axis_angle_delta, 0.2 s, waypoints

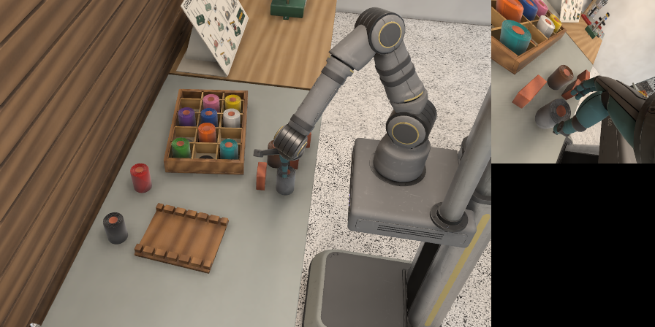R 355 49 898, 0 0 -100, -1 -100 0, 64, tips 12 1 105, 18 77 105, 3 77 106. Base. Camera 284 1014 1878, 13 -69 -71, -98 -19 0

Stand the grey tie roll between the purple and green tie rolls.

position: 0.0 0.0 -1.6; gripper: 6.4; thumb: 0.0 0.0 0.0; index: 0.0 0.1 0.0; middle: 0.0 0.1 0.0
